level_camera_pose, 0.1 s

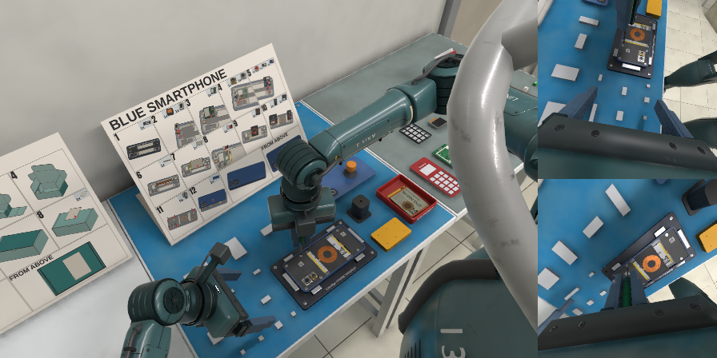R 21 636 408, 0 100 0, 99 0 16, 12. L -77 658 301, 52 76 37, 58 0 -81, 100. Base. Camera 1525, -5 75 66, 100 7 0
R505659352500600500599500516012 L481665325552576537558500419100 B500500500

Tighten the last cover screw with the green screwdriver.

R505659352500600500579500562000 L481665325553576537558500419100
